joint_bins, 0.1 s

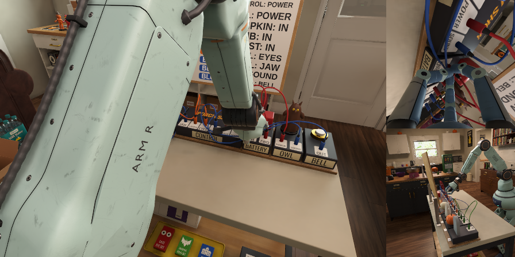R joints 10 22 116 -14 -16 13, 584 -99 76, 73 -8 -68, 67 -8 74, 0, tips 0 -2 140, 10 2 144, -9 4 144. Torso joints 200. Base. Camera -41 -135 491, 77 30 -56, 36 -93 0

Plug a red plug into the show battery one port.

128 127 128 127 129 129 0 128 120 132 137 133 135 118 134 135 128 128 128 128
